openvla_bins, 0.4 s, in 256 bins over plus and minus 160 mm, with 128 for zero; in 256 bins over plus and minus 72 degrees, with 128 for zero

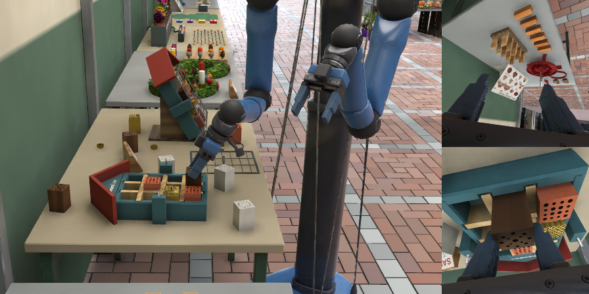R -84 72 1671, -53 79 31, 1 37 -93, 48. L 217 -82 1302, -45 85 -27, 79 24 -56, 72. Base. Camera 797, 2 -93 -36

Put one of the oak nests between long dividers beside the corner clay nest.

127 154 138 128 128 128 103 128 128 128 128 128 128 196 128 128 128
